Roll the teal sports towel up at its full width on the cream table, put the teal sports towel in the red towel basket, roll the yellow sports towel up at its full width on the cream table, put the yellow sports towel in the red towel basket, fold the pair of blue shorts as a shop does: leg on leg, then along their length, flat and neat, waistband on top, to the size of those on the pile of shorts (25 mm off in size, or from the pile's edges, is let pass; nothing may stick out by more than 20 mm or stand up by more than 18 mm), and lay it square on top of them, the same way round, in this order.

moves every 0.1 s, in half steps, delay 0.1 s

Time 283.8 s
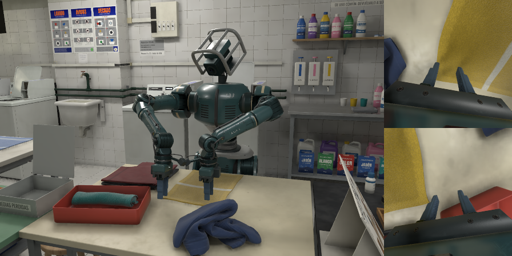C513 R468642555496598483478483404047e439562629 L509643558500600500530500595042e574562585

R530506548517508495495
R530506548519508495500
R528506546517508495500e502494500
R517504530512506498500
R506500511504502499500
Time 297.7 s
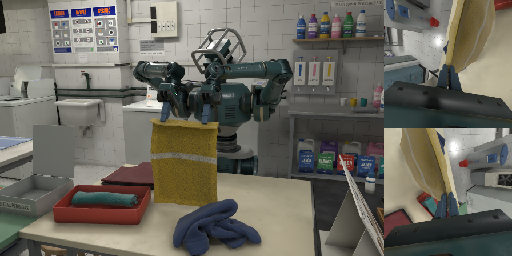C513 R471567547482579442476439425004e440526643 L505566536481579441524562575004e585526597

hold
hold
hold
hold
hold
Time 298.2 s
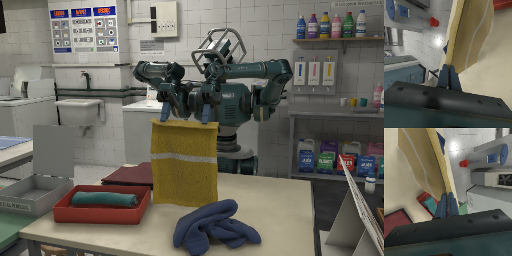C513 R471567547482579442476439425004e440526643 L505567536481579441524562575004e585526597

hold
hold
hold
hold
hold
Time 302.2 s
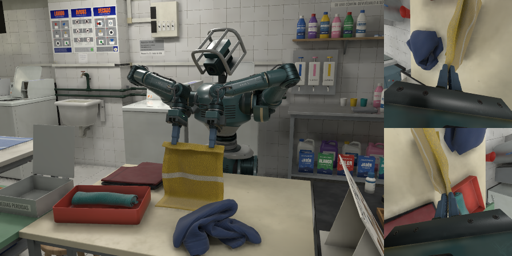C513 R479596573488592462471460413004e432530646 L513595562489592461528540587004e592530594

R514538538510500496500 L512540538512500496500
R512538537510500496500 L510540539512500496500
R512540538512500496500 L510538539512500496500
R512538538512500496500 L512538538512500496500
R512538538512500496500 L512538538512500496500e497508496
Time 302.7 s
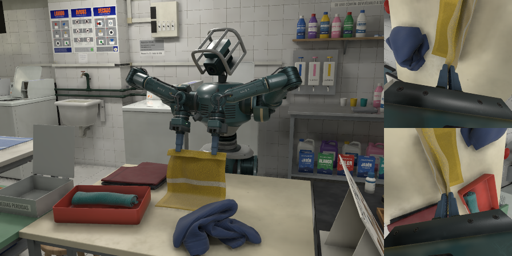C513 R482606583490595470470469410004e431533645 L516605572491595470529531590004e594533593

R512538538510500496500 L512538538510500496500e500506498
R512538538510500496500e499506496 L512536538510500496500e499508496
R513538540512500496500 L513538542512500498500e501514494
R515538540513498496500 L513538542514500498500
R515540542513500496500 L513540542513500496500
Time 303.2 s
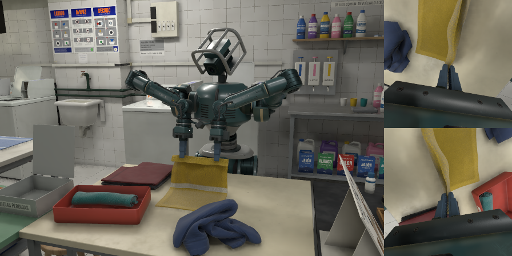C513 R486616593494598479469478407004e430536644 L520615582494598479529522593004e594535592

R515538542512500496500 L513538540512500496500
R513538542512500496500 L513538542512500496500
R513538540512500496500 L513536542512500496500
R513538540512500496500 L513536542512500496500
R515538540512500496500e504512489 L513538542513500496500e493514493
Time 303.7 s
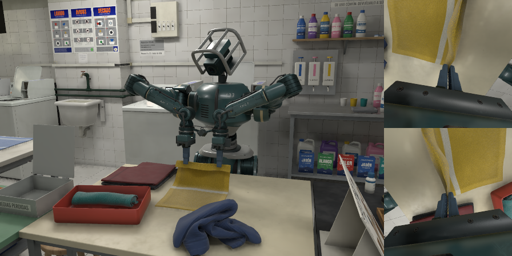C513 R489627605497600491469490405004e429541642 L523626594498599490530510595005e593541589

R515536542512500496500 L513538542513500496500
R515536542514500498500 L513538542512500496500
R513538542513498496500 L511536541512500496500
R513536540515500495500 L513534540515500495500
R512534538517500493500 L513534540517500495500
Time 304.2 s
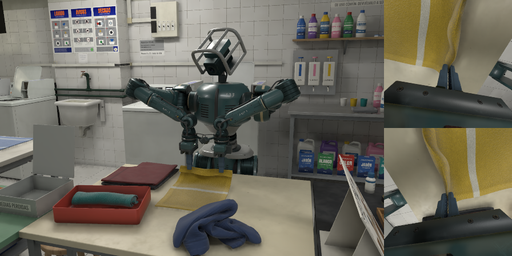C513 R493636616501600502469502405004e429546639 L527636605501600502530498595004e591546587

R512534538517500495500 L513534540519500495500
R512532537519500493500 L512532538519500495500
R509526529523500492500 L509524527523500494500
R505518515527500491500 L505518515525500492500
R504512510527500491500e497526494 L503514508527500491500e495528497
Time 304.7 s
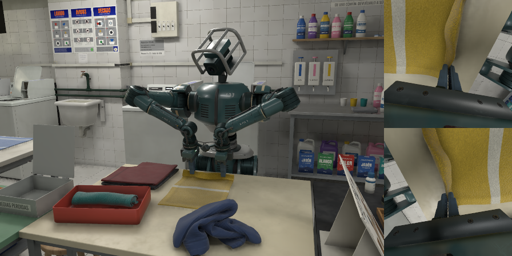C513 R495643624506598521470522407004e429555637 L529643613507598520529479593004e590555585

R503510508525500490500e499522496 L503512508527500491500
R501506504515500493500e498516498 L501506506517500495500
R500502502
R500500500502500500500
hold
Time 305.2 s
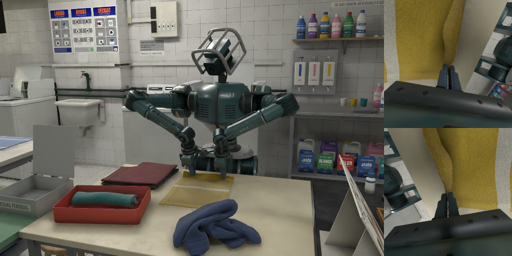C513 R496645625511594532471534411004e429558636 L529644614511594532528466590004e590558585

hold
hold
R500498498508500497500 L501498496510500496500
R499498496517500495500 L501498494517500495500
R499498494521500492500 L499498494523500492500
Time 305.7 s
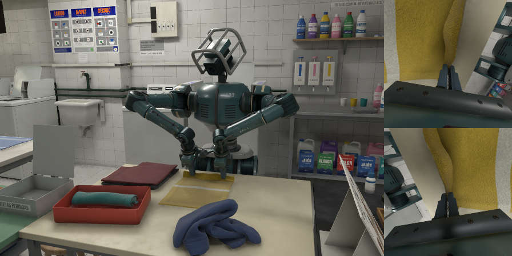C513 R496645624512593536472538412004e429559636 L530644613512593536528462588004e590559585

R499496494521500492500 L497496494523500492500
R499496494521500492500 L499496494521500494500
R499496492521498492500 L499496492521500494500
R496500488525498492500 L498500488525500492500
R495500485527500491500 L496502487527500491500
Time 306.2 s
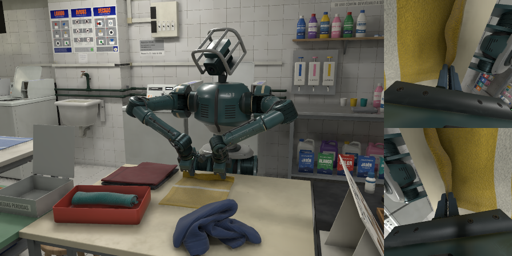C513 R495644622517583553475556421004e430565635 L529643611517583554525444579004e588565584

R493502483527500491500 L493502483527500491500
R493502483525500490500e524530484 L495502481527500491500
R493506481523500492500e528528483 L494506479525500492500e466530504
R492510479519500495500e528528485 L494510479519500493500
R495508485512500496500 L496506487510500496500
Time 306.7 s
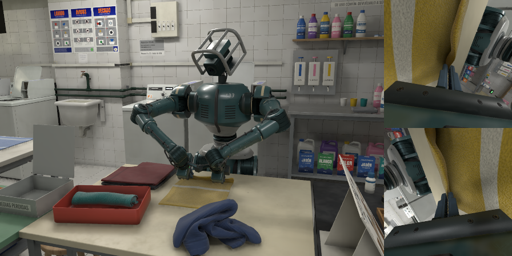C513 R494644618522567571480574436004e436574631 L527644606523566571520425563004e582574584

hold
hold
L500500500500500500500
hold
R500498500500500500510 L500500498500500500510
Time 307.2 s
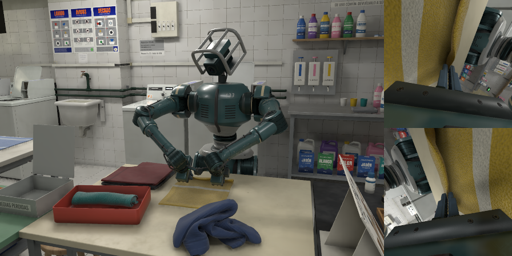C513 R493645616523565573481576438004e438576630 L527645605523564573519423561004e579576585

R497498494498500500505 L497498494498500500505
R496496488496500503509 L496498488496500501514
R494496487 L496496487
R496496487496500501508 L496496487494502503518
R493496485488500504500 L493496483488500504500
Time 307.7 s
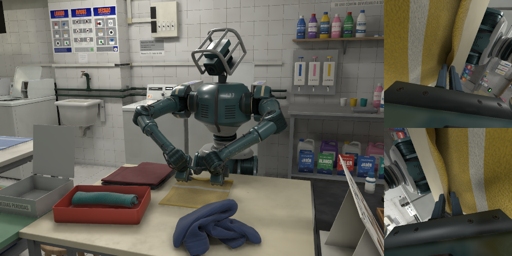C513 R493645614522566572480575437016e438575629 L526644603523566572520425563011e578576585

R493496481481500507506 L493496481481500505510
R495494481477500508500 L495496481479500508500
R495494481477500508500 L495496483477500508500
R496492488477500508500 L496494488475500508500
R499490494475500508504e484460511 L497490494475500508504e516460499
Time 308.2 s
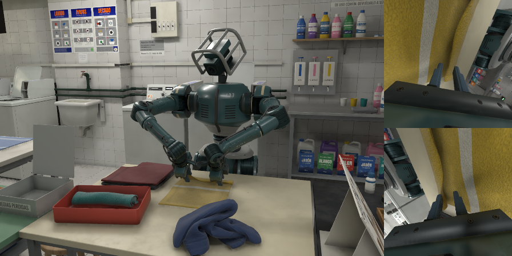C513 R491643609518579559476562425026e436570630 L525643599519579559524438575026e581571584

R500488498475500508500e486458511 L500488498475500508500
R500488498475500508500e486460512 L500488498475500508500
R500490498475500508500 L498488498475500508500
R500488498475500508504 L500488498475500508504
R500486498475500508500 L500486498475500508500
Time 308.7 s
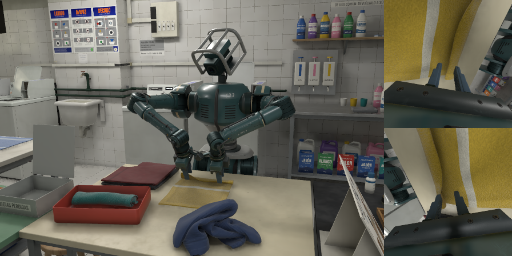C513 R491641609512591539472541413034e432561633 L524640598512591539528459587033e586561584

R500488500475500508500 L500488500475500508500
R502492510473502511500 L501490508473500507500
R505494519469500511500 L505492519469500509503
R510494525467500511500 L509494527467500510500
R511494527469500511504e506456509 L509494527469500509500e502454512
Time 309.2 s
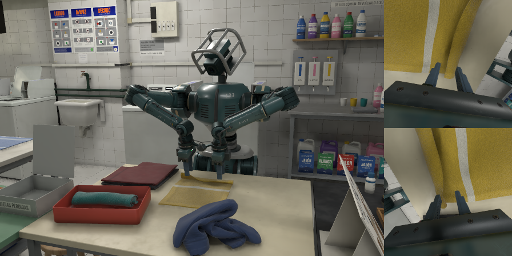C513 R492638611504599514470515406034e430552637 L525638600505599514530485594037e590552586

R509494527469500511500 L507494527469500509500
R508494525469500511500 L506494525469500509500
R507500519471500509500 L506498521473500511500
R504506512475500508500 L504504513475500510503
R501510508477500508500 L503510508477500506500
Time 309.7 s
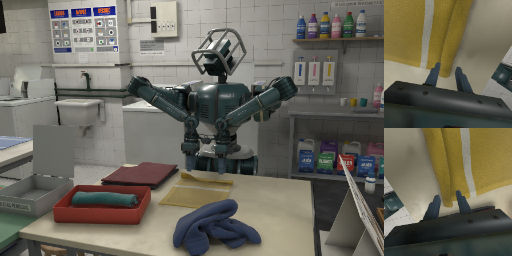C513 R494637617495599485470484406038e433542638 L527637607495599485530515594040e588542589

R501510508479500508500 L503510506477500506500
R501510508479500508503 L503510508477500506500
R501510508479500508500 L503508508479500508500
R501506506485500505500 L501506506487500504500
hold
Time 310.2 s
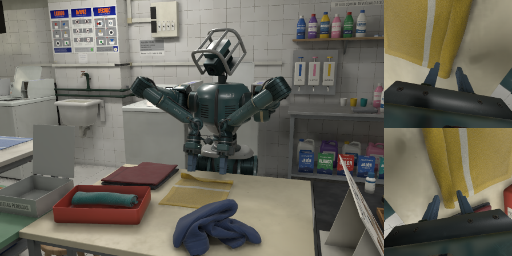C513 R494640620490594467472466410041e438543634 L528639608490594468529534589040e581543588

hold
hold
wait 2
R500508498498502502500 L500506498498500502500
R500514498496502503500 L499512496494500503503e489506498
R502518500494500503500 L501516496494500503500
